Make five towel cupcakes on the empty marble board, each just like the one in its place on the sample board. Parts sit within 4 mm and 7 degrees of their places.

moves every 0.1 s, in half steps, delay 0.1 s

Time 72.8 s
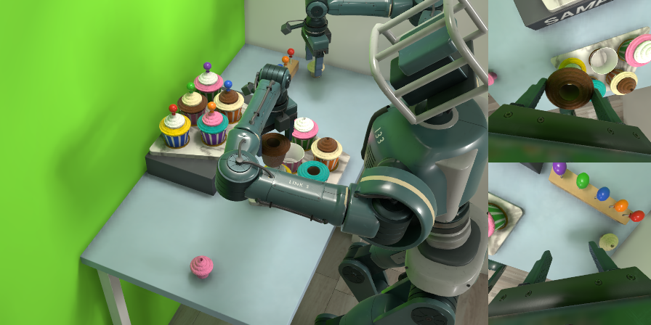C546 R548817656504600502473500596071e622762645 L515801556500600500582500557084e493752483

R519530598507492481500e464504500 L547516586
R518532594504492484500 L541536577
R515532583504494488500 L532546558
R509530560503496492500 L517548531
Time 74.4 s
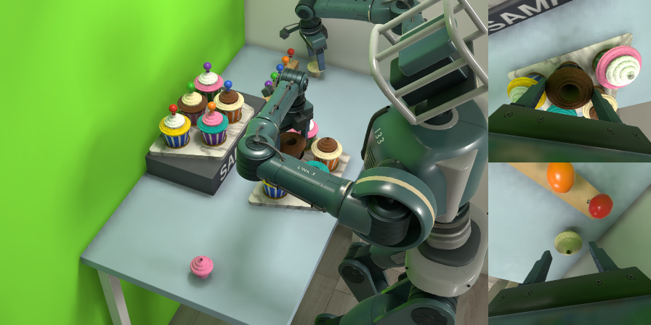C546 R554837684519598507466500594071e608767645 L526825578500600500582500557084e503764507

R500526500 L500532500
R500516500 L500520500
R500508500 L500508500
hold
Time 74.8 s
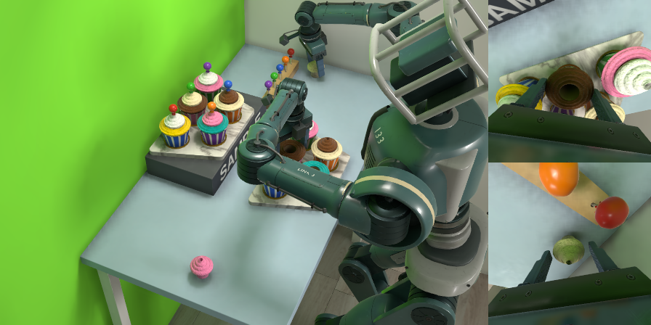C546 R554841684519598507466500594071e607769645 L526831578500600500582500557084e503767507

hold
hold
R500500500500500500482 L502500500500500500515
hold
hold
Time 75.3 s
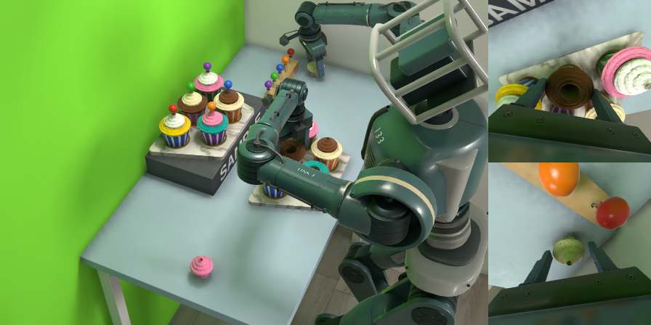C546 R554842684519598507466500594065e607769645 L526831578500600500582500557089e503767507

hold
hold
hold
R500490498 L498492500
R501476496 L498476500
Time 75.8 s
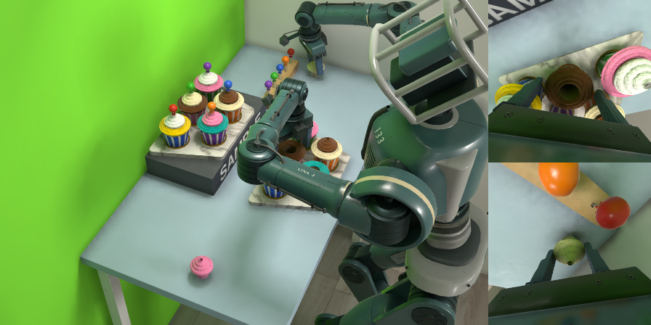C546 R554842684519598507466500594055e607769645 L526831578500600500582500557099e503767507

R495460481 L497458495
R489448454500502498500 L492446487
R482442430 L479446468
R481446416500504500500e514474502 L462452444e470468445
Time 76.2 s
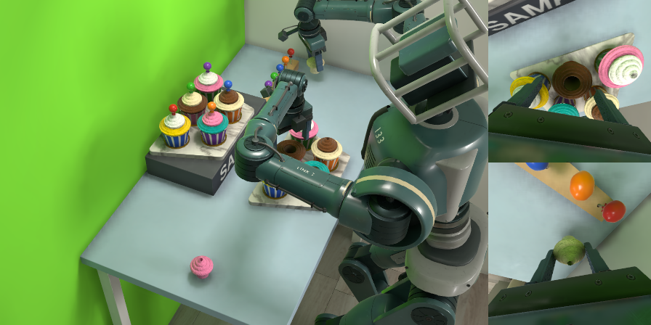C546 R553834679520598507467500594055e610766645 L525823576500600500582500557099e502763506

R478452410500506500500e506478501 L451466424
R478456408500508500500 L446480417
R477460403500508500500 L442490414
R477462403500508500500 L443498412
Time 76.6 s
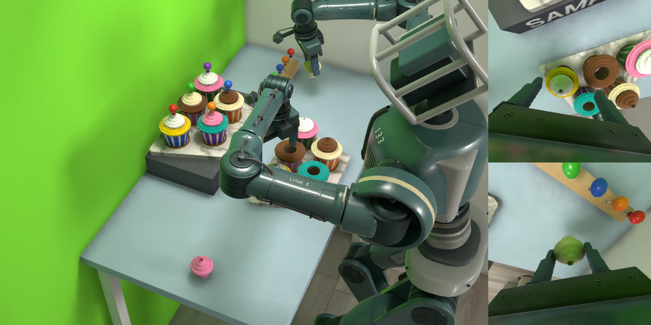C546 R548823659520598507471499596055e611762645 L515815561500600501582500557099e494758490

R475464401498508500500 L443502412
R475466399498508500500 L442504414
R477470401500508500500e462484494 L444506415e496498410
R477472401500508500500e453480491 L443508412
